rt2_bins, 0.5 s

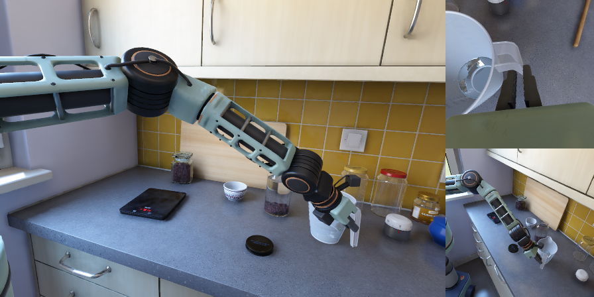R -64 -848 76, -19 -71 -68, -98 15 12, 10. Camera -343 -320 374, 87 -45 -21, -45 -89 5

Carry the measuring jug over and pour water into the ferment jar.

0 130 133 132 128 128 129 184
